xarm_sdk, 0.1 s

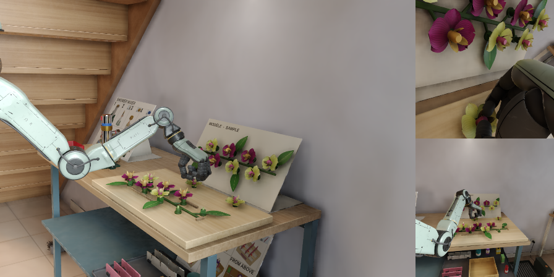R 758 35 46, 0 0 -100, 86 -52 0, 0, tips 22 41 129, 25 68 131, 8 53 89, -13 48 79. Camera 424 -1309 481, 26 95 -19, 96 -26 5
arm.set_servo_cartesian([758.5, 35.4, 45.9, -179.9, 0.1, 59.0])
arm.set_gripper_position(3)
arm.move_thumb(22.3, 40.6, 128.8)
arm.move_index(24.9, 67.6, 131.2)
arm.move_middle(7.7, 52.6, 89.3)
arm.move_ring(-13.3, 48.3, 79.4)

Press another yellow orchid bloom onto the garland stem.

arm.set_servo_cartesian([758.5, 35.4, 45.8, -179.9, 0.1, 59.0])
arm.move_thumb(22.3, 43.0, 128.3)
arm.move_index(25.4, 63.7, 131.0)
arm.move_middle(7.4, 52.9, 89.1)
arm.move_ring(-13.3, 48.3, 79.5)
